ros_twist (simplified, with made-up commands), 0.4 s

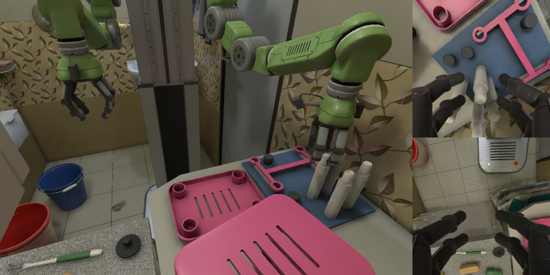R 335 -203 232, 0 0 -100, 0 100 0, 39, tips 18 -28 147, 18 27 146, -18 27 146, -18 -27 146. L 532 356 165, 0 0 -100, -88 47 0, 46, tips 18 31 146, 18 -31 146, -18 -31 146, -18 31 146. Base. Camera 901 2 487, -82 15 -55, 18 98 -1

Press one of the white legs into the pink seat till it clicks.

right_twist: {linear: {x: 0.000, y: 0.000, z: 0.000}, angular: {x: 0.00, y: 0.00, z: 0.00}}
right_gripper: {position: 0.040}
right_thumb: {thumb_x: 0.000, thumb_y: 0.000, thumb_z: 0.000}
right_index: {index_x: 0.000, index_y: 0.000, index_z: 0.000}
right_middle: {middle_x: 0.000, middle_y: 0.000, middle_z: 0.000}
right_ring: {ring_x: 0.000, ring_y: 0.000, ring_z: 0.000}
left_twist: {linear: {x: -0.002, y: 0.000, z: -0.138}, angular: {x: 0.00, y: 0.00, z: 0.00}}
left_gripper: {position: 0.046}
left_thumb: {thumb_x: 0.000, thumb_y: 0.000, thumb_z: 0.000}
left_index: {index_x: 0.000, index_y: 0.000, index_z: 0.000}
left_middle: {middle_x: 0.000, middle_y: 0.000, middle_z: 0.000}
left_ring: {ring_x: 0.000, ring_y: 0.000, ring_z: 0.000}
cmd_vel: {linear: {x: 0.000, y: 0.000}, angular: {z: 0.000}}
